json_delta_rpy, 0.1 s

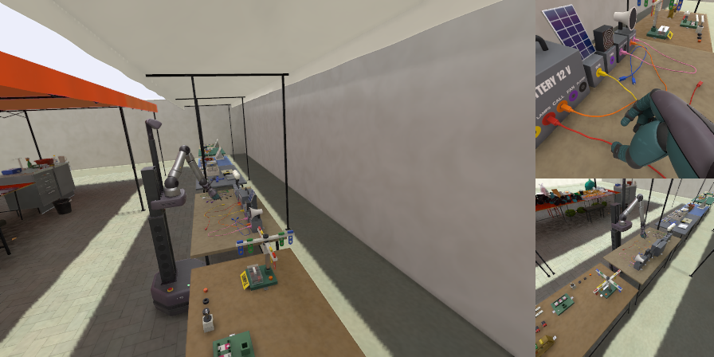R 463 96 126, 56 6 -83, 11 -99 0, 15, tips 15 26 124, 15 68 125, 6 44 74, -10 40 66, -21 39 60. Base. Camera 327 -2023 882, 28 92 -27, 95 -30 -5

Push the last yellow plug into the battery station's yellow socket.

{"arm": {"position": {"x": -12.2, "y": 17.6, "z": -4.9}, "rotation": {"roll": 0.0, "pitch": 0.0, "yaw": 0.8}}}
